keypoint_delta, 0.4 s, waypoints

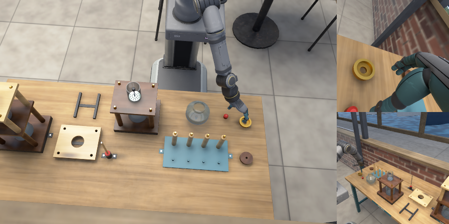R 348 1103 545, 1 100 0, 74 0 -67, 75, tips 13 -5 105, 17 83 105, 3 83 105. Base. Camera 1206, 2 90 45, 100 -3 0

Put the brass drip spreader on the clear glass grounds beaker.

R566544499491500488509499511t500500500i500500500m500500500
